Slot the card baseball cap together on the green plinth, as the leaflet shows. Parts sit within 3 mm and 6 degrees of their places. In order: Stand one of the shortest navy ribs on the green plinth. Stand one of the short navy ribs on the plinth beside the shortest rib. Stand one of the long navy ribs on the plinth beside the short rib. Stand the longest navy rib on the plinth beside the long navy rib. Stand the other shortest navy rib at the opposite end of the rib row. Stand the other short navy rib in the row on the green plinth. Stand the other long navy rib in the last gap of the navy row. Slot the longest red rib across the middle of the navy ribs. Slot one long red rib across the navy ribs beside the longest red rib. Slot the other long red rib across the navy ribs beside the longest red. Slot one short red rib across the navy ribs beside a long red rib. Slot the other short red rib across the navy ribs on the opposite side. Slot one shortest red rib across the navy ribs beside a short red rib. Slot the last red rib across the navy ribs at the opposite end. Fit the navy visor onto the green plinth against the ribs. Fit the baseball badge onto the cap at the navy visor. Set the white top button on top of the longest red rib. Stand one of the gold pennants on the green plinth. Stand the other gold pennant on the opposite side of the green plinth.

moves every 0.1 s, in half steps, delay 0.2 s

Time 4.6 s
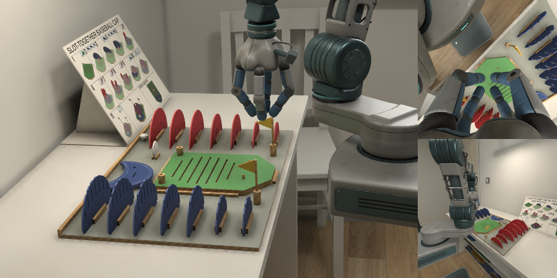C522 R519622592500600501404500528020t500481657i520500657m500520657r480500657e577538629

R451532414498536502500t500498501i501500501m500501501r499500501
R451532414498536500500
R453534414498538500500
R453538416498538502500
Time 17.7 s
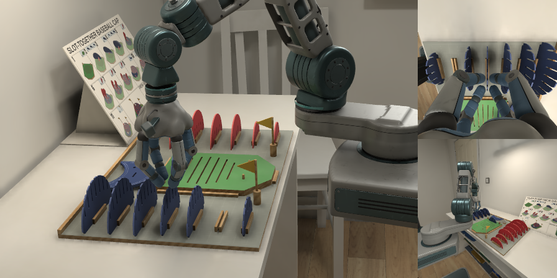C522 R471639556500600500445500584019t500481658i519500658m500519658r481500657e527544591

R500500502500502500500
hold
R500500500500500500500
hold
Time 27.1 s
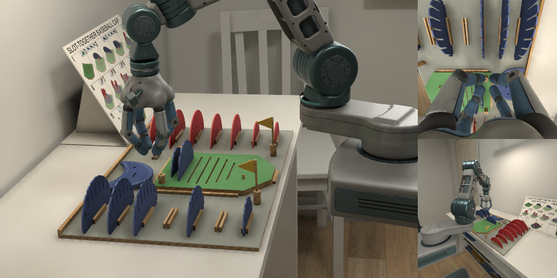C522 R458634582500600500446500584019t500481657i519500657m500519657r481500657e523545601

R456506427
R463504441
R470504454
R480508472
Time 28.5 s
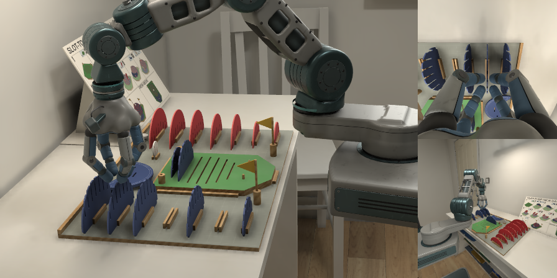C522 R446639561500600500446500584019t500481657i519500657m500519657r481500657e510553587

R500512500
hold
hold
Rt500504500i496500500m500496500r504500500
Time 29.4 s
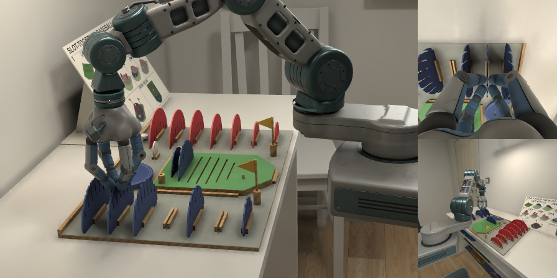C522 R446642561500600500446500584010t500485657i515500657m500515657r485500657e510554587

Rt500502499i496500498m500497498r504500498
Rt500506496i490500494m500490494r510500494
Rt500510493i483500490m500483490r516500490
Rt500511493i483500490m500483490r517500490
R500498500m500484491r516500491
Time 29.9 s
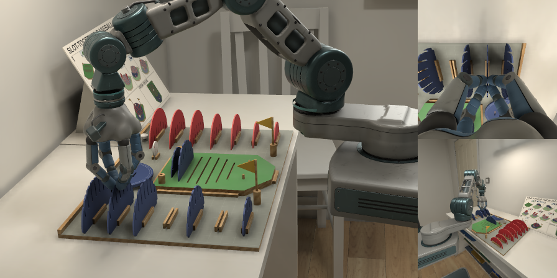C522 R446642561500600500446500584006t500488657i513500657m500513657r488500657e510554587

R500490500t500509495r515500491
R500480500
R502470502
R504462506
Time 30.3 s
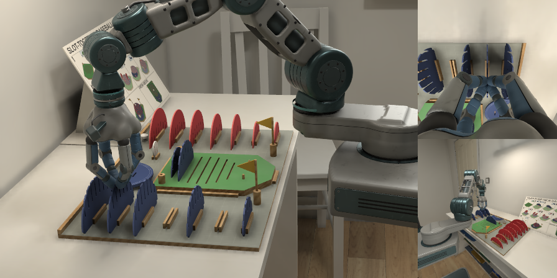C522 R446640561500600500446500584005t500488656i512500657m500512656r488500656e510553587

R511450515
R523442530
R538442549
R550448566502500498500e555470552
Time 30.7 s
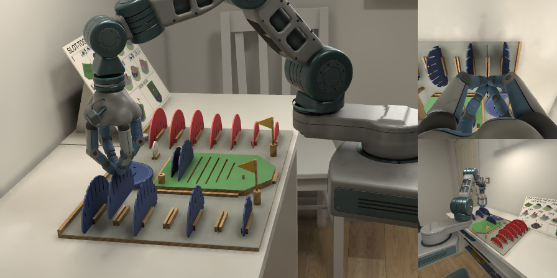C522 R447631564500600500446500584005t500488656i512500657m500512656r488500656e515549590

R557458576
R561466581502500498500
R563474581
R563480583504500498500
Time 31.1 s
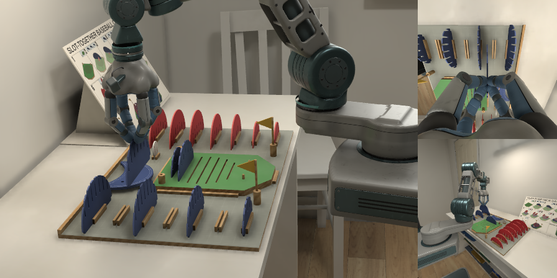C522 R458621578500600501446499584005t500488656i512500657m500512656r488500656e528542601

R563490583
R561500581
R554516572504500500500
R545532560
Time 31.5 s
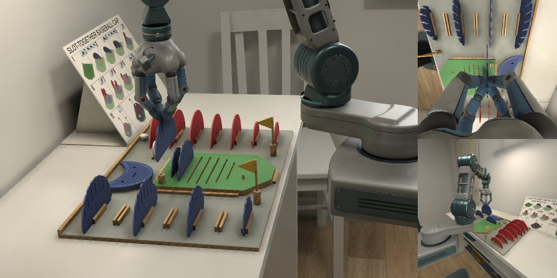C522 R472617596500600502446498584005t500488656i512500657m500512656r488500656e542538612

R534548545
R527558534502500498500
R516558521
R507552509
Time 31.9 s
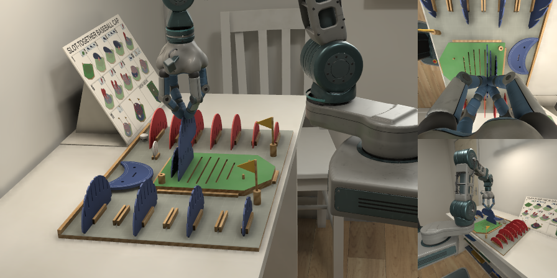C522 R481626608500600504445497584005t500488656i512500657m500512656r488500656e548537616

R502538504
R500524500
R500512500
hold
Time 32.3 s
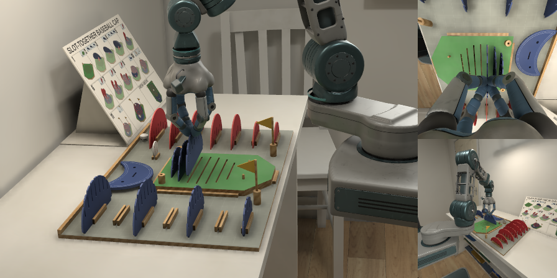C522 R482635610501600505445497584005t500488656i512500657m500512656r488500656e545538616

hold
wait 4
R500502500
R498504500
hold
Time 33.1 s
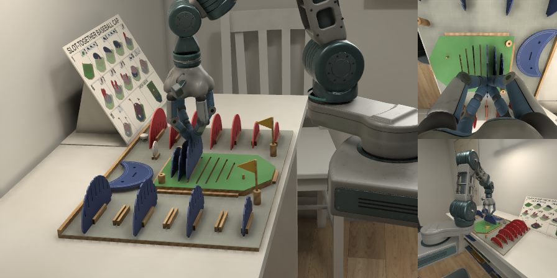C522 R482637610501600505445496584005t500488656i512500657m500512656r488500656e545538616

hold
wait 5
R500504500
R500506500
R500506500
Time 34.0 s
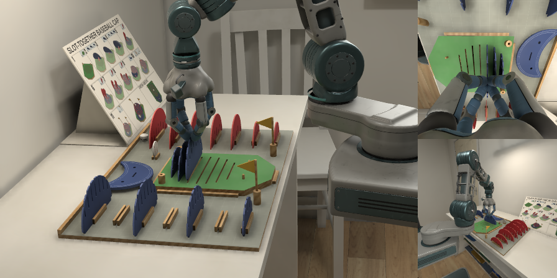C522 R482637610501600505445496584005t500488656i512500657m500512656r488500656e544538616

R500504500
R500504498
R502504498500502502500
R502504498
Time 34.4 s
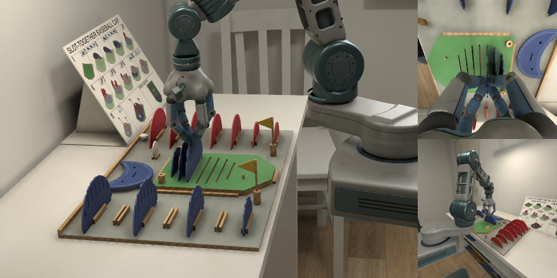C522 R482638610501600505445496584005t500488656i512500657m500512656r488500656e544538616

R502504500498500502500
R502504502
R502502504496500500500
R500500504494500501500
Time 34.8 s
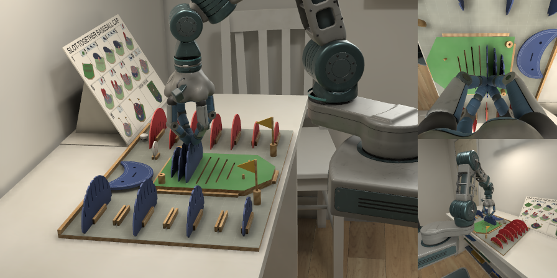C522 R482639610500600504446496584005t500488656i512500657m500512656r488500656e544538616

R500502504494500502500
Rt500508496i484500490
hold
hold
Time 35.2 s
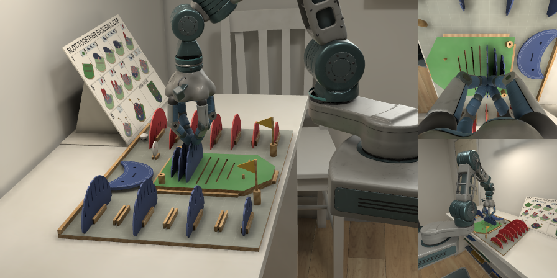C522 R482640611499600501446499584005t500488656i512500657m500512656r488500656e545538617

Rt500504498i492500496m500492496r508500496
Rt500500499i500500501m500501500r501500500
Rt500498500i502500500m500502500r498500500
Rt500497500i503500500m500503500r497500500
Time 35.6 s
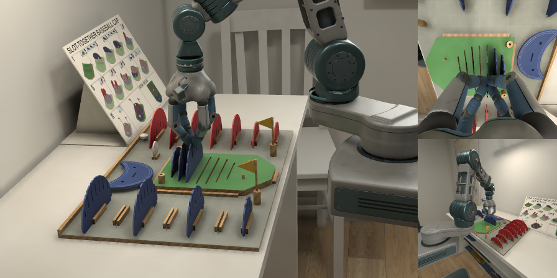C522 R483640611499600501446499584006t500487656i513500657m500513657r488500657e545538618

Ri502500499
hold
hold
hold
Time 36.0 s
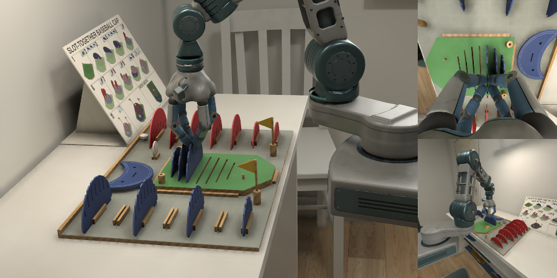C522 R482640611499600501446499584012t500484656i515500657m500516657r485500657e545538618

Rt500499500i501500500m500501500r499500500
Rt500498501i502500501r498500501
Rm500502501
Ri502500501
Rr499500500
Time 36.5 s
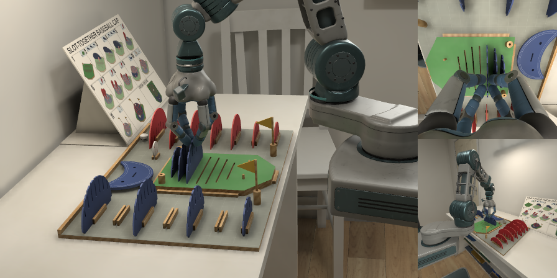C522 R483640611499600501446499584016t500483657i518500657m500517657r483500658e545538618

Rr499500500
hold
R500496500
R500494500
R500492500
R500490500
R498490500
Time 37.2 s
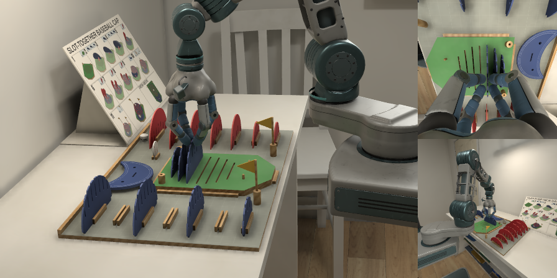C522 R483639611499600501446499584016t500483657i518500657m500518657r482500658e546538618

R498488500t500498500i502500500m500502500r498500500
R496484496
R489482489
R472482474
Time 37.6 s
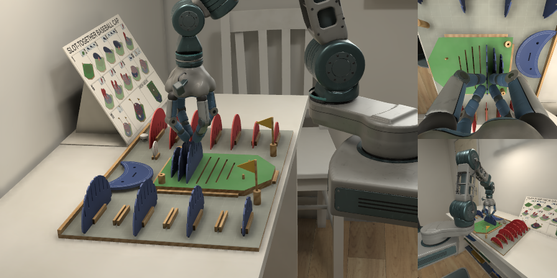C522 R482636611499600501446499584018t500482657i519500657m500518658r482500658e547538618

R456484460
R441490447500500498500
R433494437
R426498430
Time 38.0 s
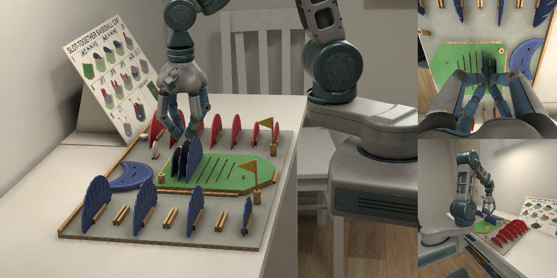C522 R475633604499600501446499584020t500481657i520500657m500519658r480500658e539539613

R426502428e430528460
R426506430
R426506432
R424506430
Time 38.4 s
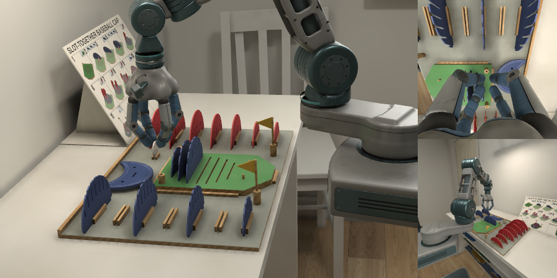C522 R460633589500600501446500584020t500481657i520500657m500519658r480500658e524545604

R426506430
R433506437
R441508445
R452508456498500500500
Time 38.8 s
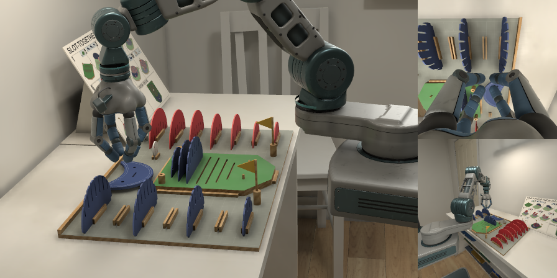C522 R444634574500600501446500584020t500481657i520500657m500519658r480500658e509553592

R463506465
R476508480
R489510489
R496506496
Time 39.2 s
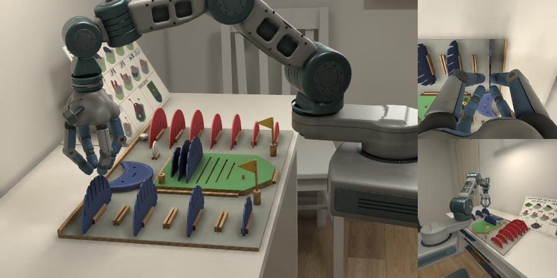C522 R434635565501600500446501584020t500481657i520500657m500519658r480500658e502560586

R498502500
hold
hold
R500508500
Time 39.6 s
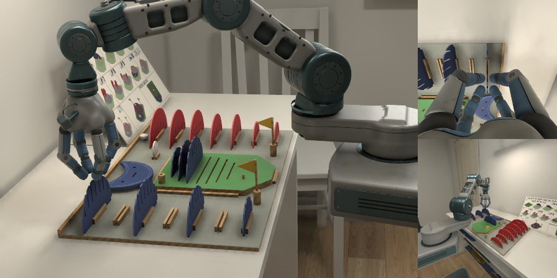C522 R433637564500600500446500584020t500481657i520500657m500519658r480500658e501560585

R500516500
R500520500
R500518500
R500510500
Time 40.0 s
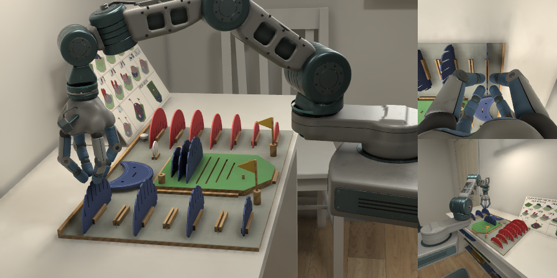C522 R433639564500600500446500584020t500481657i520500657m500519658r480500658e501561585

hold
hold
R500500500t500505500i495500500m500495500r505500500
hold
Rt500505500i495500500m500495500r506500500
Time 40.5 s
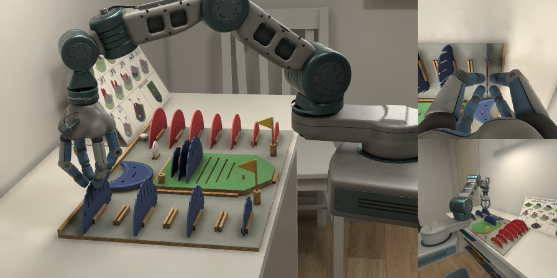C522 R433641564500600500446500584018t500482657i519500657m500519658r481500658e501561585

Rt500505500i495500500m500495500r506500500
Rt500505500i495500500m500495500r506500500
Rt500502499i497500498m500497498r504500498
Rt500506496i490500494m500490494r510500494
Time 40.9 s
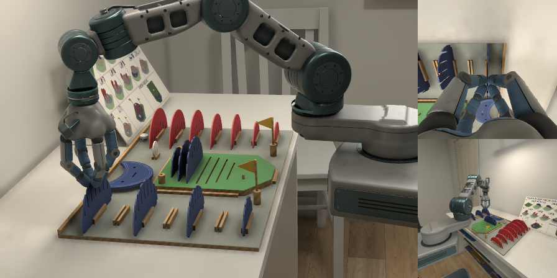C522 R433641564500600500446500584008t500487658i514500658m500514658r487500659e501561585

Rt500510494i484500490m500483490r516500490
R500494502t500511493i482500489m500482489r518500489
R500484502i483500491m500483490
R504476504i484500491
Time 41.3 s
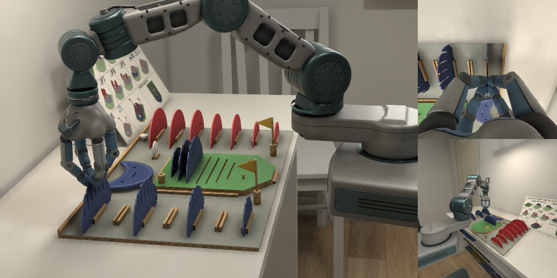C522 R433641564500600500446500584005t500488657i512500657m500512657r488500657e501561585

R511474507r516500490
R524470518t500510495
R541464533
R556458545502500500500
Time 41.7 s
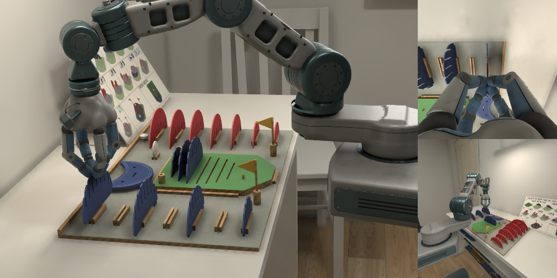C522 R435635566500600500446500584005t500488656i512500657m500512657r489500657e504558587

R567454557
R573450560
R577448562502500498500
R577448562e576466550
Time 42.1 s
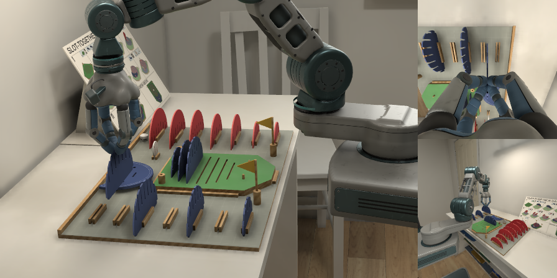C522 R449625577499600501446499584005t500488656i512500657m500512657r488500657e518547596

R577450562502500498500e578472550
R578454564502500498500e580474545
R580462564504500498500
R577478562
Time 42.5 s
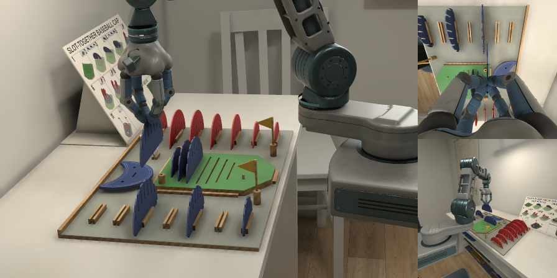C522 R466615591499600502446498584005t500488656i512500657m500512657r488500657e535540607

R571496558
R560516549502500498500
R550536540504500498500
R539554531
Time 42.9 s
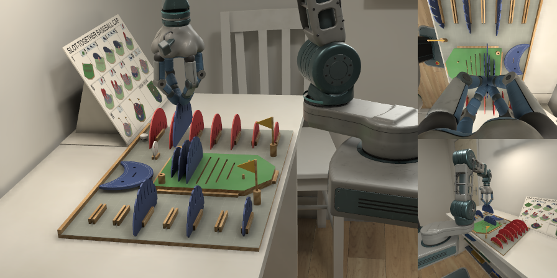C522 R481614604500600503446497584005t500488656i512500657m500512657r488500657e551537615

R528570524
R517574515
R509564507
R504548502
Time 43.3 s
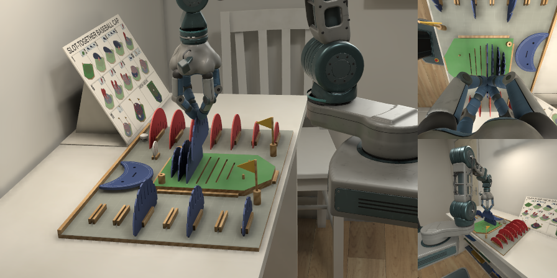C522 R487628609501600505446496584005t500488656i512500656m500512657r488500657e553537617

R502532500
R500518500
R500508500
hold
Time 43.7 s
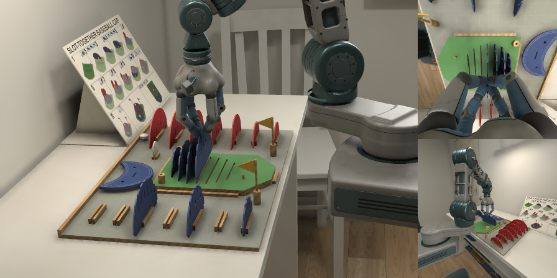C522 R488635609501600505446496584005t500488656i512500656m500512657r488500657e550537616

hold
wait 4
R498500502502500500500
R498502502
hold
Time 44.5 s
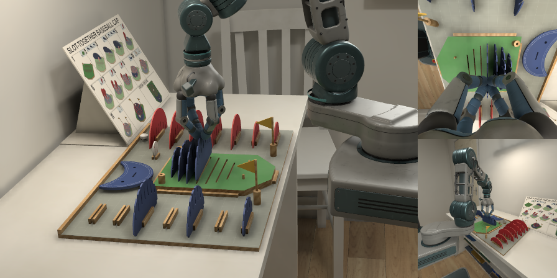C522 R488636609500600505446496584005t500488656i512500656m500512657r488500657e550537616

hold
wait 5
R500502500
R500506500
R500506500
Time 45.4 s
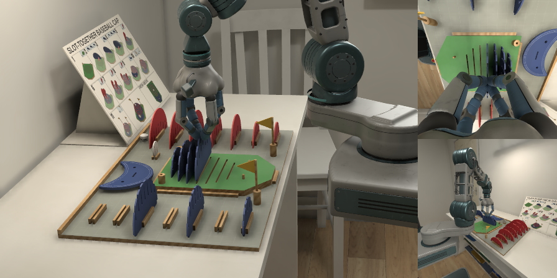C522 R487636609500600506446496584005t500488656i512500656m500512657r488500657e550537616

R500504500
R500504498
R500506496500500502500
R500504496
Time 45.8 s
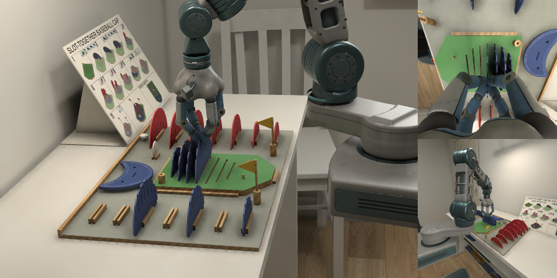C522 R488637609501600506446496584005t500488656i512500656m500512657r488500657e549537616

R502504498498500502500
R502502502496500502500
R502502504494500502500
R502500506494500502500
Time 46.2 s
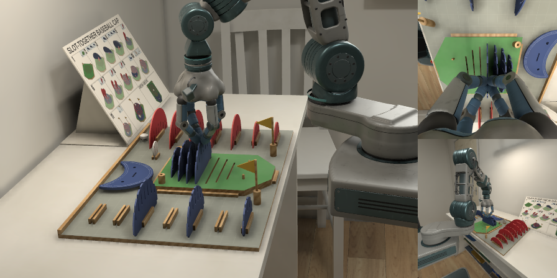C522 R488638609499600504446496584005t500488656i512500656m500512657r488500657e550537616

R501500506494500501500
hold
hold
hold
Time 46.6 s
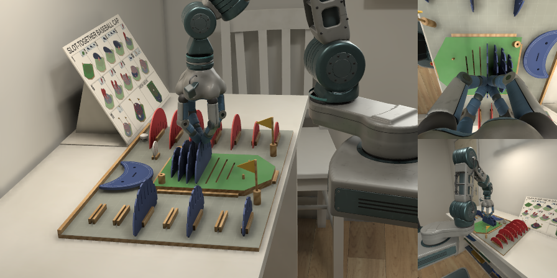C522 R488639610498600501446499584005t500488656i512500656m500512657r489500657e551537618

Rt500507496i488500493m500487493r512500493
Rt500502499i496500498m500496498r504500498
Rt500499500i501500500m500501500r499500500
Rt500497500i503500500m500503500r497500500
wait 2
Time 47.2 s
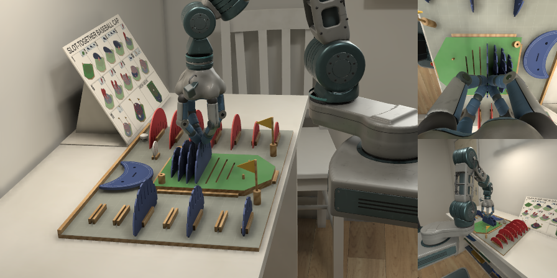C522 R488639610498600501446499584008t500486657i514500657m500514657r486500657e551537618

Ri501500500
hold
hold
hold
Rt500499500m500501500r499500500
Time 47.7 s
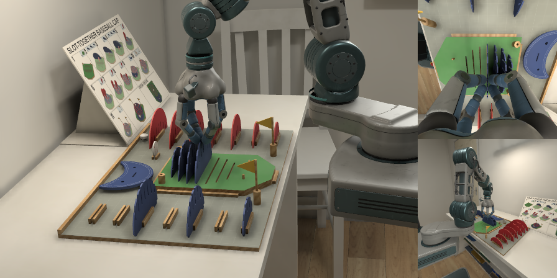C522 R488639610498600501446499584011t500485657i516500657m500515657r485500657e551537618

Ri501500500r498500500
Rt500498500m500502500
Rt500499501i501500501
Rt500499501
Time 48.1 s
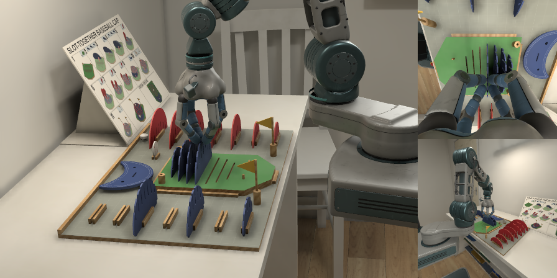C522 R488639610498600501446499584013t500484657i516500657m500516657r484500657e551537618

hold
R500498500
R500494500
R500492500
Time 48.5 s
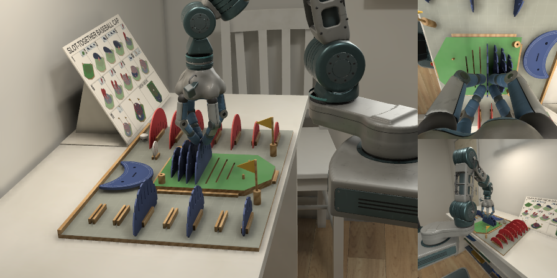C522 R488638610498600501446499584015t500483657i517500658m500517657r483500657e551537618

R502490500
R500490500
R500488500t500498500i502500500m500502501r497500501
R501484494
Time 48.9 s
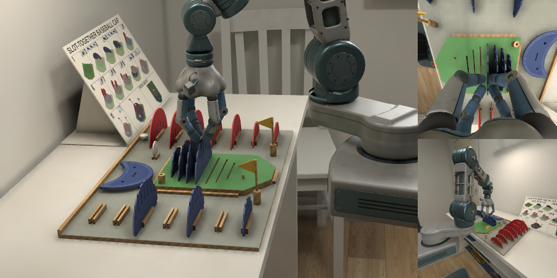C522 R488636610498600501446499584015t500483658i517500658m500517657r483500657e552537618

R505480484
R511480463m500501500r499500500
R519484444i501500500
R528490423
